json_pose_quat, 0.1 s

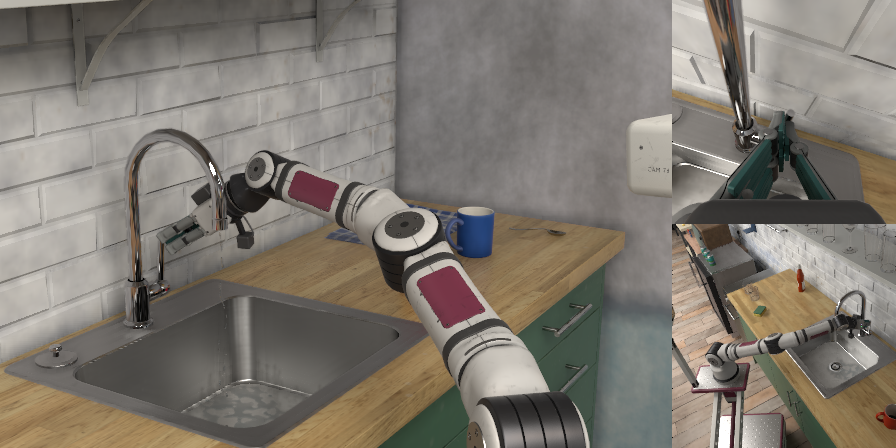R 445 -869 1056, 52 -65 -56, -69 -70 18, 0. Camera 973 837 1577, -43 -86 -27, -89 45 0
{"arm": {"position": [0.445, -0.869, 1.056], "rotation": [0.250, 0.831, -0.295, 0.399], "gripper": 0.000}}

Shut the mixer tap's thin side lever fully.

{"arm": {"position": [0.449, -0.878, 1.054], "rotation": [0.257, 0.824, -0.297, 0.409]}}
